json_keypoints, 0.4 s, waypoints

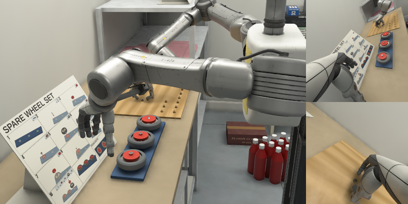R 581 -309 19, 3 0 -100, 100 -3 3, 20, tips 15 25 122, 17 75 124, 7 47 80, -11 44 71. L 501 443 231, 0 0 -100, -71 70 0, 104, tips 9 10 133, 25 -112 135, 6 -113 135, -11 -113 131. Base. Camera 186 1227 708, 20 -89 -41, -98 -20 -4
{"right": {"points": [577.1, -308.8, 138.5, 561.1, -308.3, 17.9, 601.3, -309.5, 19.3], "thumb": [15.5, 24.9, 122.2], "index": [17.3, 75.4, 123.9], "middle": [7.0, 47.2, 80.3], "ring": [-10.5, 43.6, 71.0]}, "left": {"points": [500.9, 443.1, 351.1, 457.2, 486.2, 230.9, 545.2, 399.2, 231.3], "thumb": [8.8, 10.0, 133.1], "index": [24.9, -112.5, 134.8], "middle": [6.5, -112.6, 135.3], "ring": [-11.3, -113.2, 131.3]}, "base": [0.0, 0.0, 0.000]}

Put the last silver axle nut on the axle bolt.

{"right": {"points": [576.4, -308.8, 133.2, 563.9, -308.7, 12.6, 597.5, -309.8, 13.9], "thumb": [16.1, 29.7, 122.1], "index": [18.2, 69.8, 123.4], "middle": [7.0, 47.2, 80.4], "ring": [-10.5, 43.6, 71.1]}, "left": {"points": [500.5, 443.2, 351.3, 456.8, 486.1, 231.0, 544.8, 399.2, 231.6]}, "base": [0.0, -0.2, 0.000]}
